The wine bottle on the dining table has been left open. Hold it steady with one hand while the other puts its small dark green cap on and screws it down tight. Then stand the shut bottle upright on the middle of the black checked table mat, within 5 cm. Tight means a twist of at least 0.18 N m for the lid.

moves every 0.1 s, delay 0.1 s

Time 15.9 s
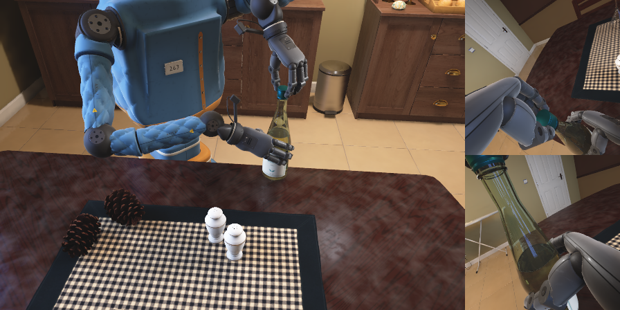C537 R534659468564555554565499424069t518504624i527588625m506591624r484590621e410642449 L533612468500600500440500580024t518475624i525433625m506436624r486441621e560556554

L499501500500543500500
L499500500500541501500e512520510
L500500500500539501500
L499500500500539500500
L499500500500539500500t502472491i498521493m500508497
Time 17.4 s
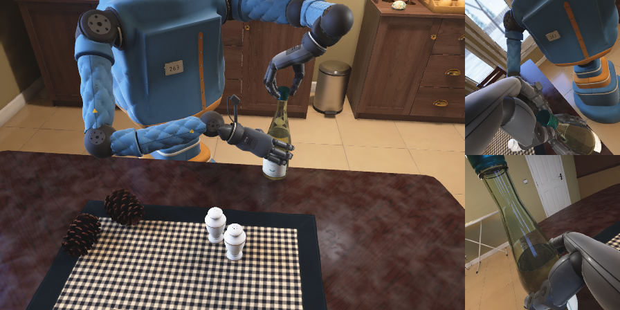C537 R534659468564555554565499424069t518504624i527588625m506591624r484589621e410642449 L533613467499600500597501477024t517475624i525434625m506436624r486441621e549579531

L499499502500509498500
hold
hold
Rt500529498i500484500r500495500
L499499501500500500500
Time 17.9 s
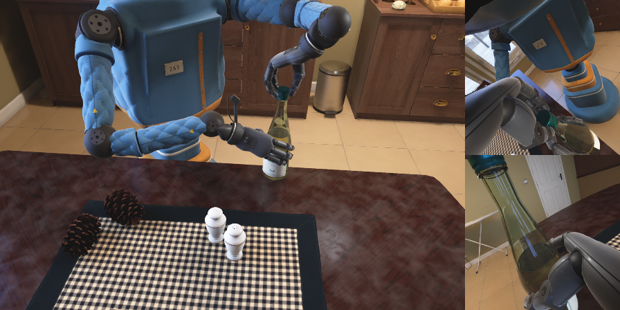C537 R534659468564555554565499424069t518504624i527588625m506591624r484589621e410642449 L533613467500600500593500463024t517475624i525434625m506436624r486441621e544579527

Lt502480495i499515496m500506498
L499499501500499500500t501494499i500504499m500502499
L499499502500498499500t500501500i500499500m500499500r500499500
L500499502500497499500t500501500i500498500m500498500r500498500
L500499501500494500500t500501500i500498500m500498500r500497500
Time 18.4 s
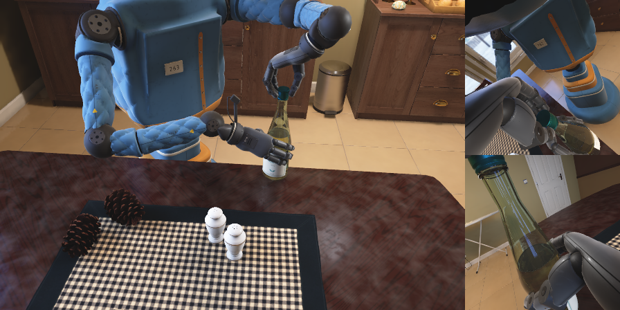C537 R534659468564555554565499424069t518504624i527588625m506591624r484589621e410642449 L533613467500600500594500465027t517477624i525433625m506435624r486441621e544579527

L499499501499485500500t500502500i500498500m500498500r500497500
L499499502499474500500t500505499i501494499m500494500r499492500
Rt499530497i500484499r500495500 L500499502500460500500t500506499i501493499m500492500r499488500e535503534
L500499502500451500500t500503500i500495500r499488500
L500499502499448500500i500498500
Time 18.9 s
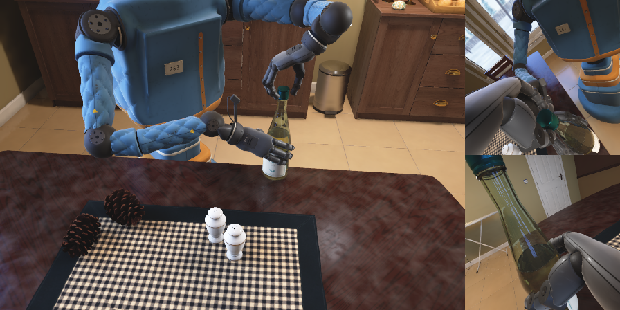C537 R534659468564555554565499424069t517504624i527588625m506591624r484589621e410642449 L533613467501600500600499505038t517482623i526426625m506428625r486432621e556580537

L499499501499450501500e526494542
L499498501499461501500t500499500i500501500
L499499501499472501500
Rt501529498i500484500r500495500 L499499500500480500500
Ri500484500r500495500 L499499501500486500500
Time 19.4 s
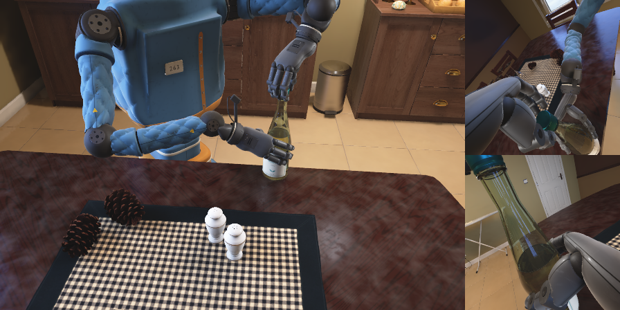C537 R534659468564555554565499424069t517504623i527588625m506591624r484590621e410642449 L533613467500600500566500575041t517482624i526425625m506425625r485424621e568577557

Ri500484500r499495500
Ri500484499r499495500 L499499501500498500500
hold
hold
Ri500485500r499495501
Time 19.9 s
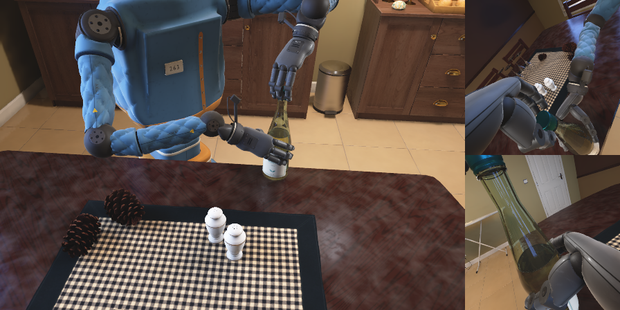C537 R534659468564555554565499424069t517504623i527588625m506591624r484590621e410642449 L533613467500600500555500583041t517482624i526425625m506425625r485424621e569575559

Ri500484500r499495501
Rt502529498i500484500r499495500
Ri500484499r499496500 L498499500
hold
Ri500484499r499495500
Ri500484500r499495500
Ri500485500r499495500
Ri500485500r499495500 L500498502t500495500i499506500m500505500r500505500
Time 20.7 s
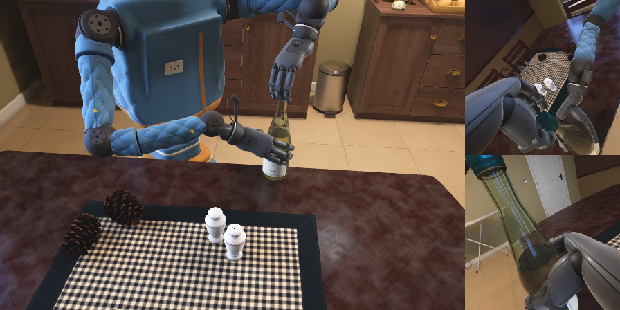C537 R534659468564555554565499424069t517504623i527588625m506591624r484590621e410642449 L532613467500600500555500583041t517482624i526425625m506425625r485424621e568575558

Ri500484499r499495500 L501497504
Ri500484499r499495500 L501496505t500495500i499506500m500505500r500505500
Ri500484500r499495500 Lt500496500i499506500m500505500r500505500
Ri500485500r499495500 Lt500496500i500502500m500505500r500505500
Ri500485500r499495500 Lt500496500m500500499r500505500
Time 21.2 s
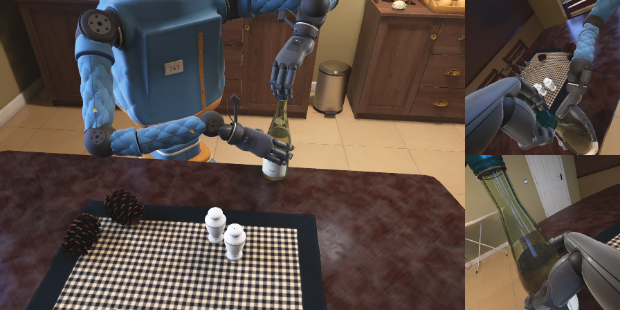C537 R534659468564555554565499424069t517504623i527588625m506591624r484590621e410642449 L533612468500600500555500583029t517476624i525431625m506431625r485431621e569575560

Ri500484499r499495500 Lt500495499i500505499m500502499r501506500
Ri500484499r499495500 Lt501485496i499512497m500505498
Ri500484499r499495500 L500499501500507500500t503475492i499518495m500509498
Ri500485500r499495500 L500499501500518500500t503473491i499518494m500510497e496506489
Ri500484500r499495500 L500499501500527500500i498519494m500511497r500502500
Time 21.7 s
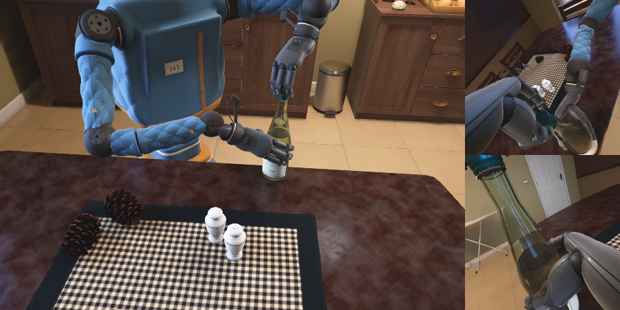C537 R534659468564555554565499424069t517504623i527588625m506591624r484590621e410642449 L533612468500600500562500579025t517473623i525433625m506431625r486438621e569576559

Ri500484500r499495501 L500499501500532500500t503474491
Ri500484499r499495501 L499499501500532500500t502480494i499515496m500509497
Ri500484499r499495500 L499498501500529500500i499514496
Ri500484499r499496500 L499498501500527500500t502482494m500508497
Ri500485500r499496500 L500498501500526500500t502480494e482498476
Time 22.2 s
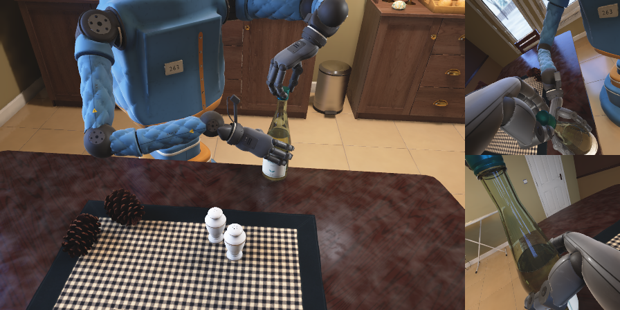C537 R534659468564555554565499424069t517504623i527588625m506591624r484590621e410642449 L533612468500600500594500533025t517474623i525433625m506432625r486440621e563580547

Ri500485500r499495500 L500498501500526499500t501477493i499516495m500509497
Ri500485500r499495500 L499498501500526499500t501474491i499518494
Ri500484500r499495500 L499498501500524500500t500473491i498519494
Ri500484499r499495500 L499498502500521500500
Ri500484499r499495500 L499498503500515500500
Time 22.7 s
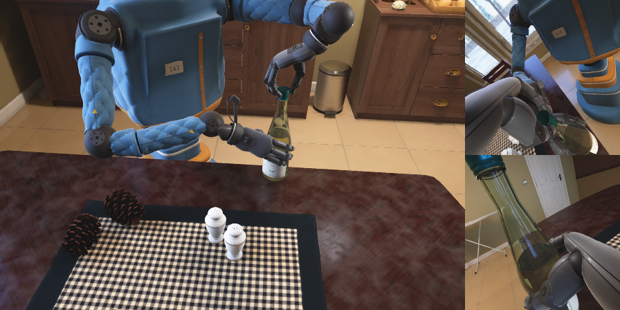C537 R534659468564555553564499423069t518504624i527588625m506591624r484590621e410643449 L533612467499600500599501487024t520473623i525433625m506433624r486440621e553580535

Ri500484499r499495500
Ri500485500m500491500r499495501
Ri500485500r499495501 Lt497473490
Ri500485500r499495501
Ri500484500r499495500 L499498502t498486496i499510497m500504498
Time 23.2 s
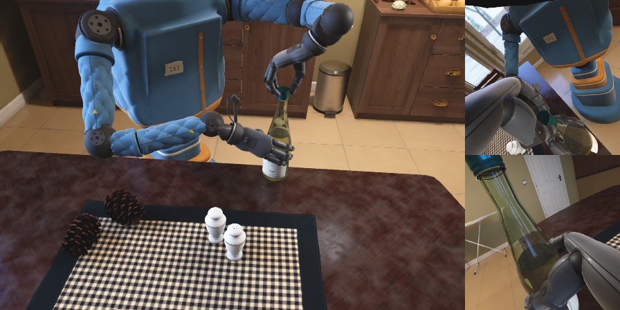C537 R534659468565555553564499423069t518504624i527588625m506591624r484590621e410643449 L533612468499600500598501478024t520473623i525433625m506433624r486440621e550579531

Ri500484500r499496500 L499497502t501500500i500501500m500501500
Ri500484500r499496500 Lt500501500i500499500m500499500r500499500
Ri500484499r499495500 L499496502t500501500i500498500m500498500r500498500
Rt501529498i500484499r499495500 L499491502t500501500i500497500m500498500r500497500
Ri500484499r499495500 L499483502t500502500i500497500m500498500r500496500
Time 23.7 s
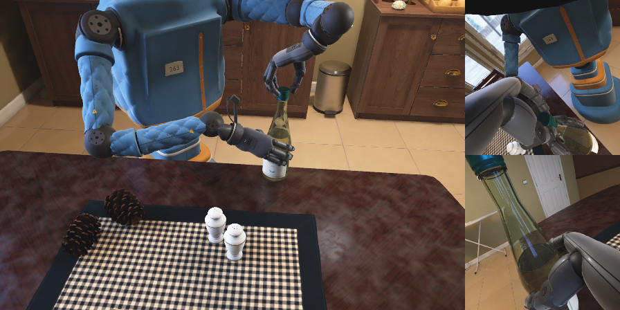C537 R534659468564555553565499424069t517505624i527588625m506591625r484590621e410643449 L533611468499600500598501478029t520476624i525431625m506430625r486438621e550579531

R499496502i500484500r499495500 L500475507500498499500t499508500i501492500m500492500r499491500
R499487502i500484500r499495500e503492495 L501469515500495499500t498512500i501488500m500487500r499485500e510484513
R500476501501501500500i500484499r499495500e504489493 L502471527499492500500t497514500i501486499m500485500r498480500
R500465501500502499500t504529498i500484499r499495500e505488492 L502481538499490500500m500491500
R498457498499502499500t506529498i500485499r499494500 L503489546500489500500r499491500
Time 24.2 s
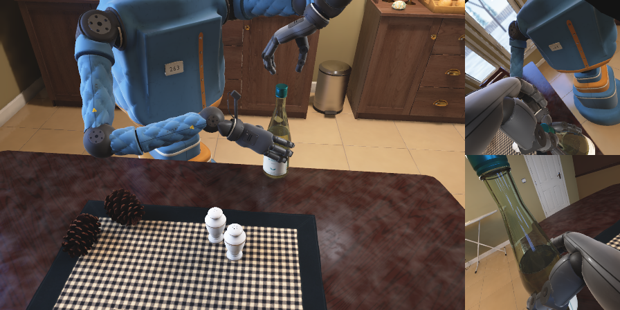C537 R534654468564555554564501423069t514505623i527588625m506592625r483591621e411640448 L534598476501600499599499487056t518489624i527417625m506416625r484419621e555572538

R495452493500503500500t507529498i500485499r499494500 L503493551500487501500
R492449487500505500500i500485499r499495500 L503496552500487501500
R487453480499507500500i500485500r499495500 L503497549501488501500e522505552
R482460471500508500500i500484500r499495500 L502497543501489501500e515501545
R477470463500509500500i500484500r499495500 L501498534500491501500
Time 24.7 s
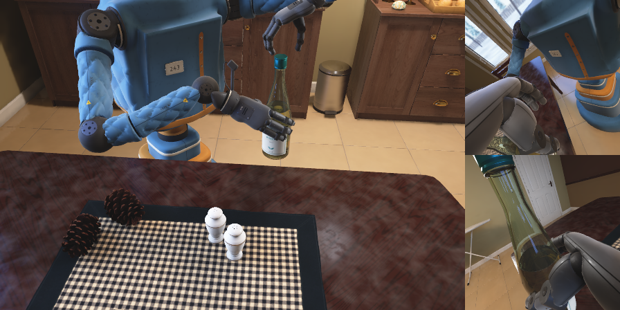C537 R530630460569555547556500417069t516505624i527588625m506592625r484590621e411632442 L536595502500600499600500510062t517492624i527414624m506414625r484414621e572574567

R475480459500510500500i500484499r498495500e477486490 L501498523500494500500
R474489456500510500500t505529498i500484499r498495500e474488493 L500498511
R474494455499510500500i500484499r498495500e474490495
R473497456499510501500t506529498i500484500r498495500e475492497
R474496457500510500500i500484500r498495500e477492498
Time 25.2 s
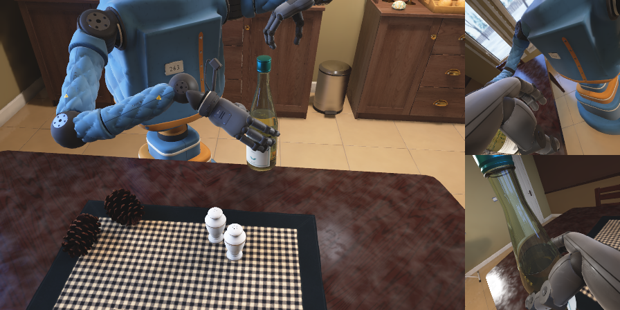C537 R517624436576556533539501408069t516505624i527588625m506592625r484590621e398625437 L536595510500600499599500517062t517492624i527414624m506414625r484414621e574575579

R474495457500510500500i500484500r498495500e479492499 L499499502
R474496457499510501500i500484499r498495501e481492499
R474496456499510501500i500484499m499490499r498495500e483491499
R474496456500511500500i500484499m499490499r498495500e485492499
R474496457500511500500i500484500m499490499r498496500e487492500
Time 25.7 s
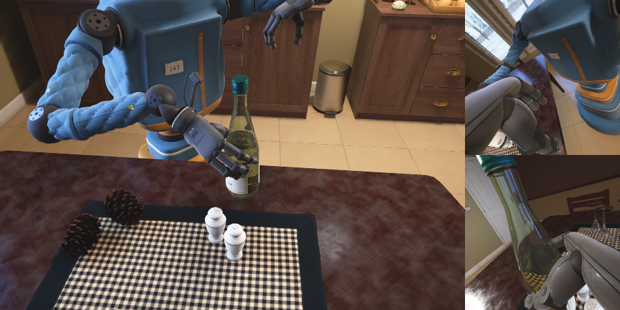C537 R504624410581556518521501402069t517505624i527588625m506592625r484590621e386621436 L536595510500600500599500517062t517492624i527414624m506414625r484414621e574575579

R474496458500510501500i500484500m499490499r498495500e490493500
R474495457499510501500i500484500m499490499r498495500e492493499
R474497457499510501500i500484499m499490499r498495500e495494499
R475496457500510500500i500484499m499490499r498495500e497495499
R474495458500511500500i500484499m499490499r498495500e500495498
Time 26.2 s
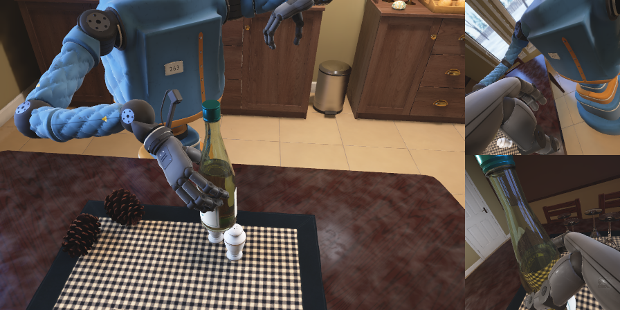C537 R490625384582557502502501400069t517505624i527588625m506592625r484590621e379617437 L536595510500600500599500517062t517492624i527414624m506414625r484414621e574575579

R474496458499511501500i500484500m499490499r498495500e502495498
R475498458499510501500i500484500m499490499r498495500e505496497
R476504459500510501500i500484500m499490499r498495500e507499498
R477512462500510501500i500484500m499490499r498495500e509503498
R480521467499509500500i500484499m499490499r498495500e510507500
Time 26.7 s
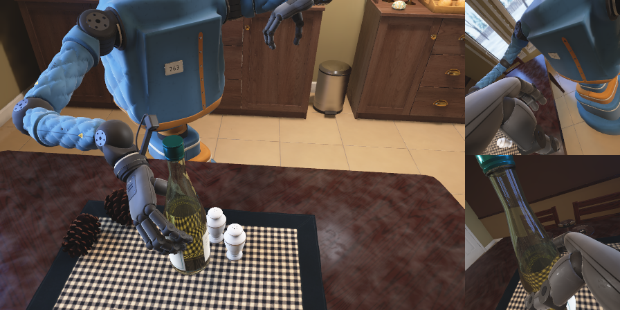C537 R477628359581557486482501402069t517505624i527589625m506592625r484590621e379615436 L536595510500600500599500517062t517492624i527414624m506414625r484414621e574575579

R483530474499508500500i500484499m499490499r498495500e511511501
R489536484500506501500i500484499m499490499r498495500e512514503
R493537492500504501500i500484500m499490499r498495500e512516503
R497533498499503500500i500484500m499490499r498495500e511515504
R498526501i500484500m499490499r498495500e509512503
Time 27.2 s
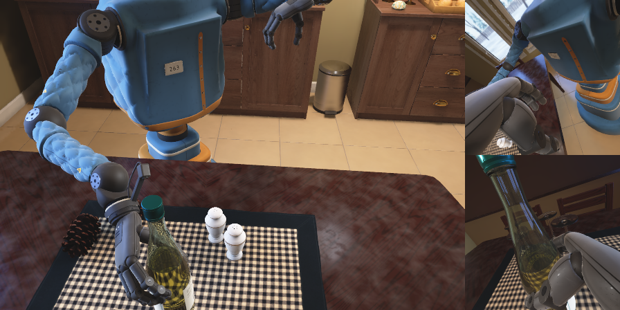C537 R470648347578558477471501404069t517505624i527589625m506592625r484590621e383622437 L536595510500600500599500517062t517492624i527414624m506414625r484414621e574575579

R500517503500501500500i500484500m499490499r498495500e508508502
R499510503i500484500m499490499r498495500e507506501
R500501503i500484499m499490499r498495500e505503500
Ri500484499m499490499r498495500e504500499
Ri500484499m499490499r498495500
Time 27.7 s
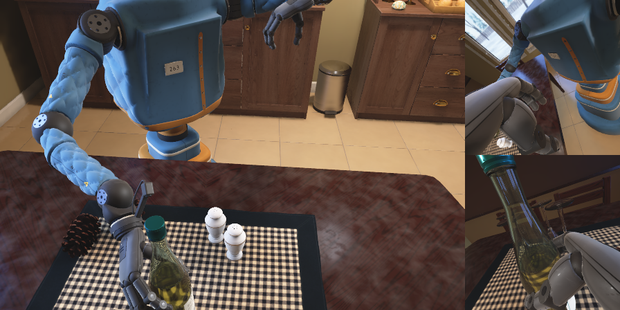C537 R470657347578557476470501405069t517505624i527589625m506592625r484590621e386626439 L536595510500600500599500517062t517492624i527414624m506414625r484414621e574575579

Ri500484500m499490499r498495500
Ri500484500m499490499r498495500
Ri500484500m499490499r498495500
Ri500484500m499490499r498495500 L501499503
R499494503i500484499r498495500
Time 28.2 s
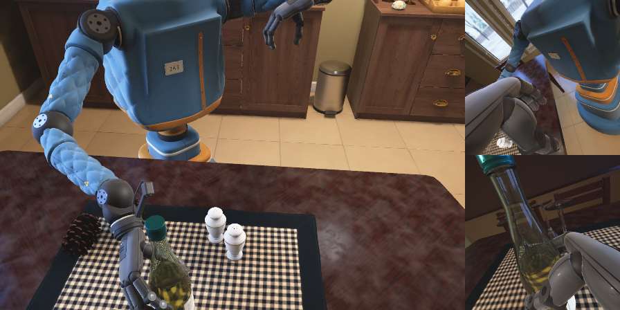C537 R470657347578557476470501405069t517505624i527589625m506592625r484590621e386626439 L536595510500600500599500517062t517492624i527414624m506414625r484414621e574575579

Ri500484499m499490499r498495500
Ri500484499r498495500 L500498503
Ri500484500m499490499r498495500
Ri500484500m499490499r498495500
R499496503499500501500i500484500m499490499r498495500
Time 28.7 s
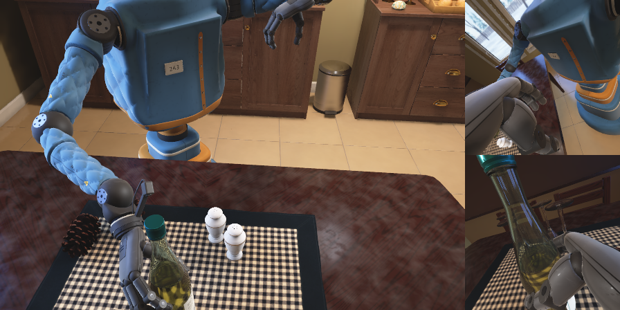C537 R470657347578557476470501405069t517505624i527589625m506592625r484590621e385626439 L536595510500600500599500517062t517492624i527414624m506414625r484414621e574575580

R500499503498500501500i500484500m499490499r498495500
R500501503498500501500i500484499r498495500
R499500502498500501500i500484499r498495500
R499501502i500484499r498495500 L500499502
R499503502i500484500r498496500
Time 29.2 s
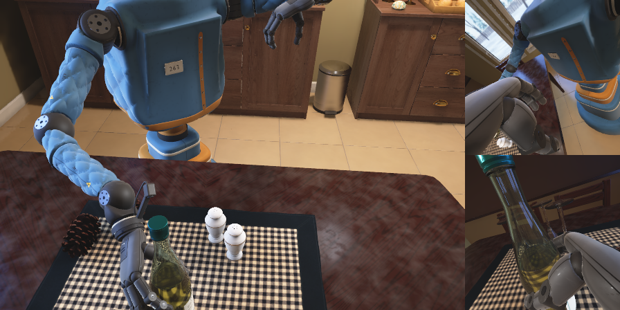C537 R470658347578558474470498405069t518505624i527589625m506591625r484589621e386628440 L536595510500600500599500517062t517492624i527414624m506414625r484414621e574575580

R499505503500500501500t502529498i500484500m499490499r498496500
R499507503i500484500r498496501
R499496502i500483499r498495501
Ri500483499r498495500
Ri500483499r498496500
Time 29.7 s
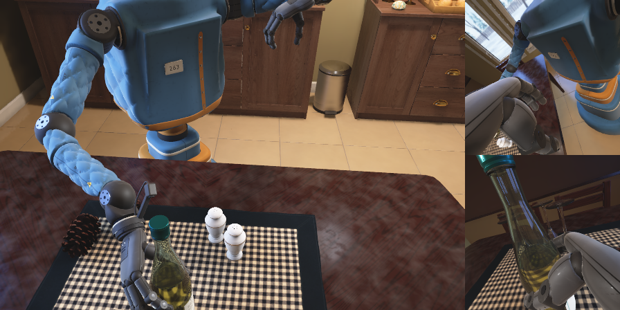C537 R470658347577558474470497405068t519505624i527589625m506591625r484589621e386628440 L536595510500600500599500517062t517492624i527414624m506414625r484414621e574575580

Rt501529497i501484499r498496500
Ri501484500r498496500
Ri501484500r498496500
R499499502t501517499i501490500m500494499r499497500
R499498502t500503500i500498500m500499500r500499500
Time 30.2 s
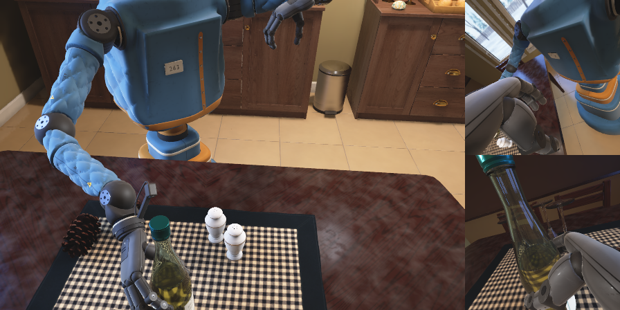C537 R470658347577558474470497405068t518505624i527589625m506592625r484590621e386628440 L536595510500600500599500517062t517492624i527414624m506414625r484414621e574575580

R498498502t500499500i500501500m500501500r500501500
Rt500499500i500501500m500501500r500502500
R498497502t500499500i500502500m500502500r500502500
R497497502t500498500i500502500m500502500r500503500
R496496503t500492500i501508500m500507500r499507500
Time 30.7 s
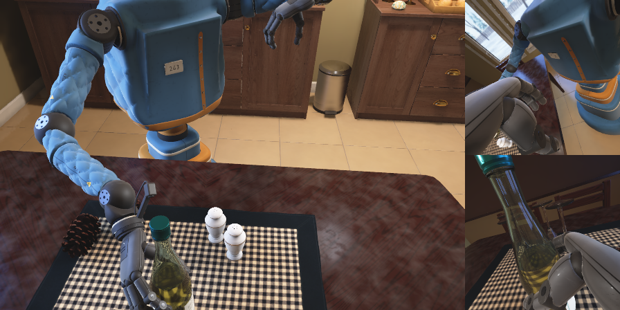C537 R470658347577558474470497405074t518502623i528592624m506594625r483592621e386628440 L536595511500600500599500517062t517492624i527414624m506414625r484414621e574575580

R494495504t499489500i501512500m500512500r499511500
R489491505t499487498i501511499m500511500r499512500
R484486507i501506498r499509500
R479481509
R473477511r500501500
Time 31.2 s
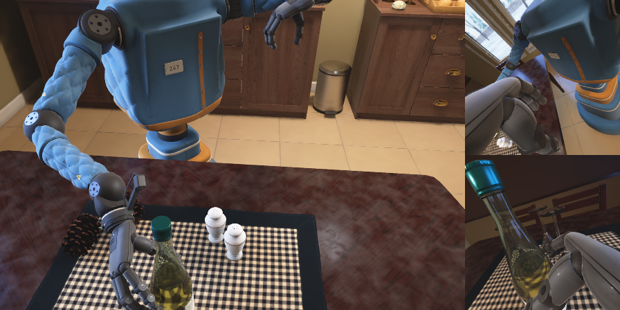C537 R464653350577558474470497405096t517488622i529603625m506607625r482607621e380626441 L536595510500600500599500517062t517492624i527414624m506414625r484414621e574575580

R470472511
R470469511
R472468511
R475470511e474474505
R479475509e480476504
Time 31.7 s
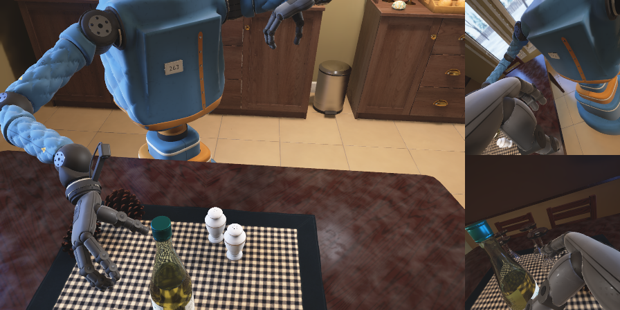C537 R448638355577558474470497405096t517487622i529602625m506607625r482607621e362616443 L536595510500600500599500517062t517492624i527414624m506414625r484414621e574575580

R484479507
R489486505
R495493503
R499497502
hold
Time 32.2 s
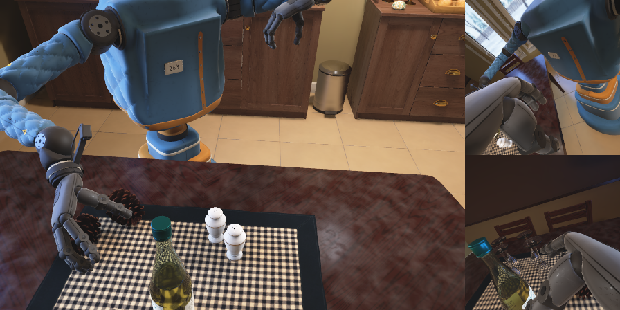C537 R442631357577558474470497405096t517487622i529602625m506607625r482607621e354607446 L536595510500600500599500517062t517492624i527414624m506414625r484414621e574575579

hold
hold
hold
R499499501
R499499500
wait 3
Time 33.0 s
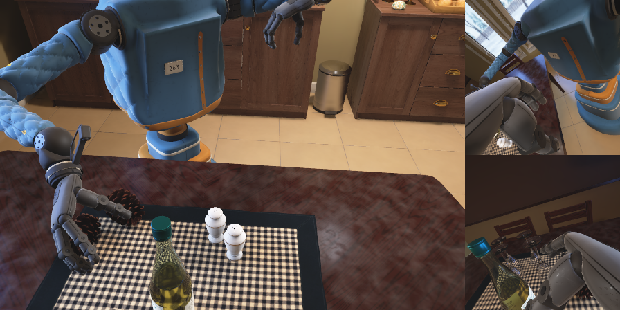C537 R442631357577558474470497405096t517487622i529602625m506607625r482607621e354607446 L536595510500600500599500517062t517492624i527414624m506414625r484414621e574575579

R500498502
hold
hold
hold
hold
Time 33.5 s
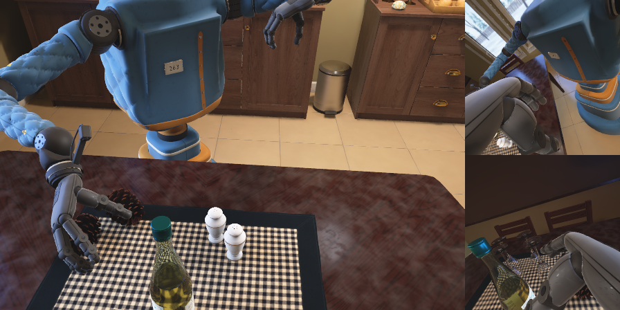C537 R442631357577558474470497405096t517487622i529602625m506607625r482607621e354607446 L536595510500600500599500517062t517492624i527414624m506414625r484414621e574575579

hold
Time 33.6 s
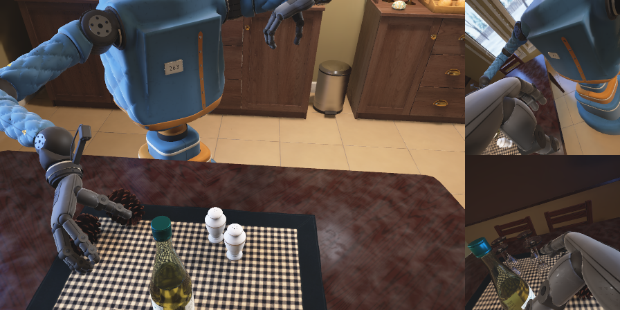C537 R442631357577558474470497405096t517487622i529602625m506607625r482607621e354607446 L536595510500600500599500517062t517492624i527414624m506414625r484414621e574575579

hold
hold
hold
hold
hold
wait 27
done
